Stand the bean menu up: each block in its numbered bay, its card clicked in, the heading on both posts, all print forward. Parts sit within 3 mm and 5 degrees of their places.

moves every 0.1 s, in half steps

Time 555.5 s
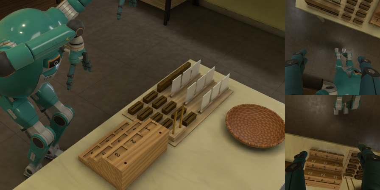C540 R444746576500600500541500591126t500425646i512574647m488574647e383703534 L490715671500600499458500409126t500575645i512426647m488426647e471693734

hold
R500494500 L500496500
R499482502e511508493 L499482502e497486500
R499468502498500499500e516506490 L496466502e494468500
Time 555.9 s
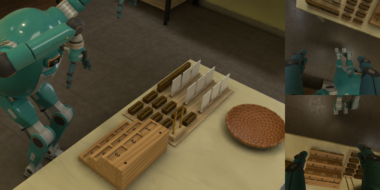C540 R443743576500600500541500591126t500425646i512574647m488574647e384704533 L490712671500600499458500409126t500575645i512426647m488426647e470692734

R498456499e516494493 L497454500498500499500e493458502
R497446500e515484497 L497446500e493454496
R499446502500500500500e513478500 L497446500500500497500e490452497
R500454500e506474502 L499452502e491454498
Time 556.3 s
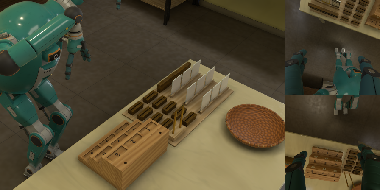C540 R443733576501600499541500591126t500425646i512574647m488574647e388701533 L489702671502600499458500409126t500575645i512426647m488426647e468682733

R500458500498500499500e503470503 L499456502e493456502
R499454502e500466506 L499454502e492454501
R499454502e498466506 L499456502e492456501
R497456500e496466507 L497456500e492456501
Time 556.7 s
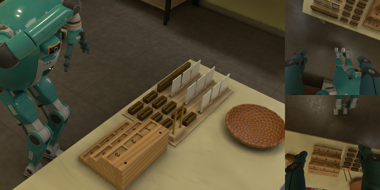C540 R443722576502600499541500591126t500425646i512574647m488574647e388694534 L489691672502600499458500409126t500575645i512426647m488426647e467672733

R500456500e495464509 L498456499498500499500e490456499
R500460500e497468510 L500458500e489458498
R500468500e499478510 L503466500500500500500e491464495
R503476497502500501500e498482511 L504476498502500501500e492470493
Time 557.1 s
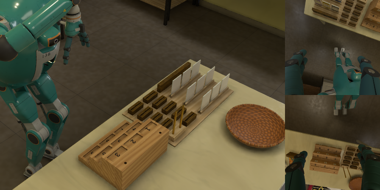C540 R443714576502600499541500591126t500425646i512574647m488574647e387687536 L489682672502600498458500409126t500575645i512426647m488426647e464663733

R505490497e498490511 L508492497502500504500e491474495
R505506497502500504500e505508507 L510506495
Re506512502 L507508498
L503506500
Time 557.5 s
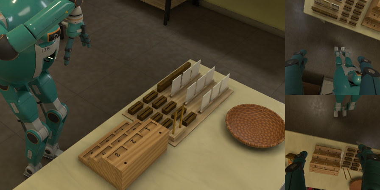C540 R444715576499600500541500591126t500425646i512574647m488574647e388688537 L491684671500600500458500409126t500575645i512426647m488426647e464660732

hold
hold
R503516515500496494500e494496498 L498506506500492500500t500494500i500506500m500506500
R511536530499490489500e491494498 L500520513500484500500t500488500i500512500m500512500e490500521
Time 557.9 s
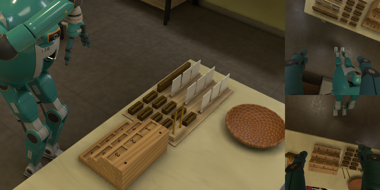C540 R444717578502600500539499592126t500425646i512574647m488574647e387687537 L490685671500600499462500408126t500572646i512429647m488429647e463660732

R516558546497484485500e493496496 L500536518500476500500t500488500i500512500m500512500e485496532
R520572557498480480500e500508497 L499544526500470500500t500490500i500511500m500511500e483498541
R520584562500476479500e510528498 L499552528500466500500t500493500i500511500m500511500e489508541
R522584564498476477500 L501550527500464500500t500494500i500511500m500511500
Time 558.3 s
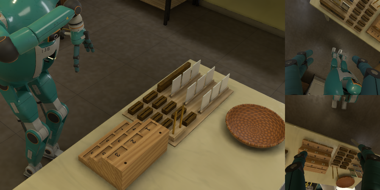C540 R449733590516599500524496597126t500425646i512574647m488574647e388690537 L490694677500600500484500401098t500559646i512444647m488444647e461660740

R522584561500478479500e526550504 L501552527500464500500t500495500i500511500m500511500
R520576557500480479500e526556504 L501554527500464500500t500494500i500511500m500511500
R515558544500484484500 L501552527500464500500t500493500i500511500m500511500
R511540530499488489500 L499552526500464500500t500492500i500511500m500511500
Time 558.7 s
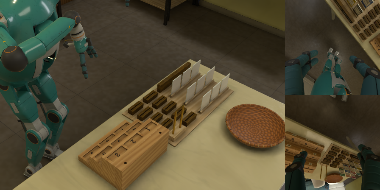C540 R453748601528596503510494599126t500425646i512574647m488574647e393700538 L491706682500600500511500401079t500552646i512457647m488457647e460664748

R505520515 L499552526500464500500t500491500i500512500m500512500
L501552527500464500500t500491500i500512500m500512500
R500500500 L501552527500464500500t500491500i500512500m500512500
L499554528500464500500t500492500i500505500m500505500
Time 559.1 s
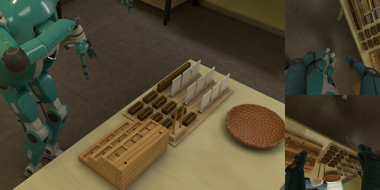C540 R453749602530595503508494599126t500425646i512574647m488574647e395702538 L491718688500600500537500407055t500542646i512470647m488470647e459669754

L501552527500466500500t500489500i500505500m500505500
L501552527500466500500t500488500
L501552527500464500500t500499499
L501552527500464500500t500494498i500507498m500507498
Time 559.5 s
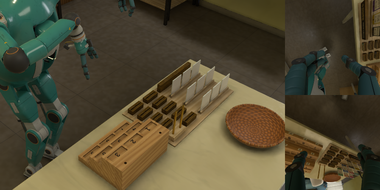C540 R453749602530595503508494599126t500425646i512574647m488574647e394702538 L491729694500600500560500420043t500533646i512473647m488473647e457673760

L501552527500464500500t500495500i500501500m500501500
L501554527501464498500t500490499i500505499m500505499
L501554527501464498500t500484496i500510497m500510497
L501552527500466500500t500499500i500498500m500498500
